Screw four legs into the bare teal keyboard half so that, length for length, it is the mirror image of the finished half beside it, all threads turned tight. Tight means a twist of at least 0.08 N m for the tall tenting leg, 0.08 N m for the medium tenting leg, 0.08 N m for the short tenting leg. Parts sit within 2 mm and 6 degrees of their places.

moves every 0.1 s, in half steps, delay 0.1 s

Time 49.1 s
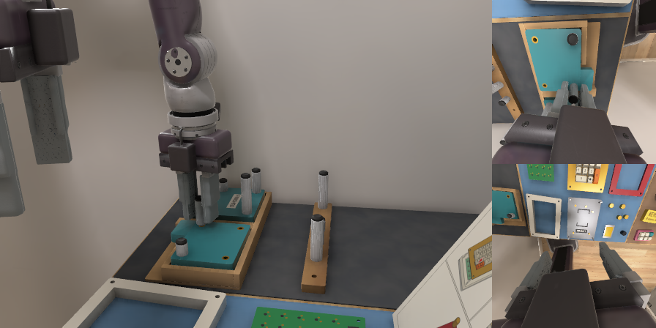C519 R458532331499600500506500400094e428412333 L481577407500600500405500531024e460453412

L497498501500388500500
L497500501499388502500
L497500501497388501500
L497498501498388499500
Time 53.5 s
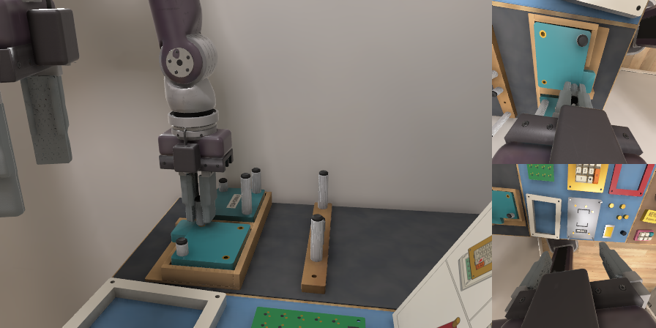C519 R458532331499600500506500400094e428412333 L481578407500600500406500535015e460453412

L499498502501612498500
L499498502501612498500
L499498502501604498500
L499498502501566498500
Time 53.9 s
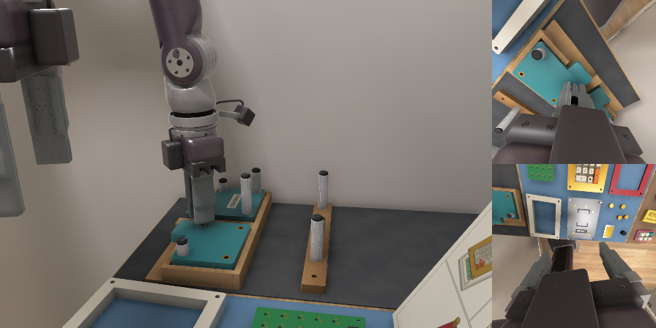C519 R458532331499600500506500400094e428412333 L481578407500600500463500593015e460453412

hold
L500498500500504500500
hold
hold
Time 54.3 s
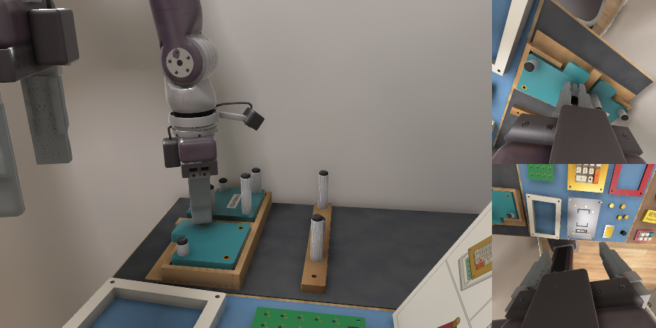C519 R458532331499600500506500400094e428412333 L481578407499600500482500598015e460453412

L497498501501498498510
L497498501501488498509
L497498501500450500500
L497498501498412499500
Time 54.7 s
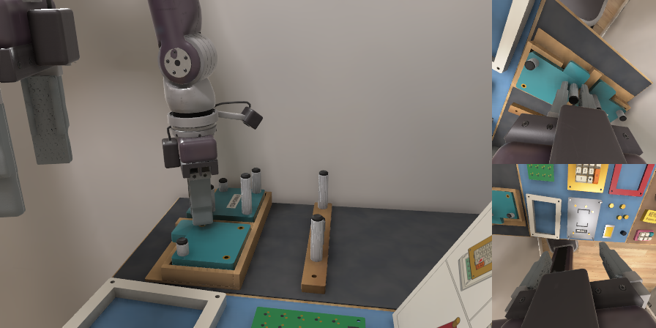C519 R458532331499600500506500400094e428412333 L481578407500600501474500597024e460453412

L497498501498392499500
L499498502498388499500
L500498500500388500500
L500498500499388502500
